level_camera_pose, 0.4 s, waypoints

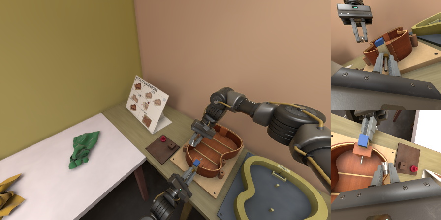R 146 553 408, -45 86 -25, -87 -37 32, 18. L 130 622 290, 69 0 73, 57 63 -53, 15. Base. Camera 1540, 0 63 78, 100 0 0
R536638352455586475413463532018 L532655322569500573557563447015 B500500500

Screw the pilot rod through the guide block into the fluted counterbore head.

R547642348449577462421475555000 L532655323569500573564546439012
